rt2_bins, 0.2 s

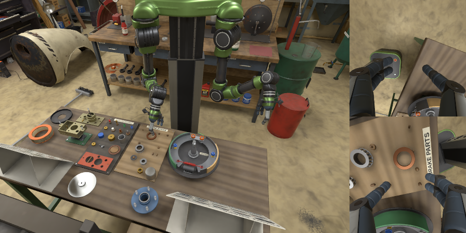R 339 -174 89, -2 1 -100, -93 37 2, 73, tips 0 -46 146, 12 44 147, -12 44 147. L 306 453 169, 1 -1 -100, 100 0 1, 61, tips 0 40 145, 12 -39 147, -12 -39 147. Base. Camera 1207 -6 998, -73 -5 -68, -5 100 -1

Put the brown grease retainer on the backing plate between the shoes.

0 125 113 115 128 128 126 107 128 128 128 128 128 128 128 128 128 128 128 128 128 128 128 130 128 128 128 128 128 128 128 128 128 128 128 128
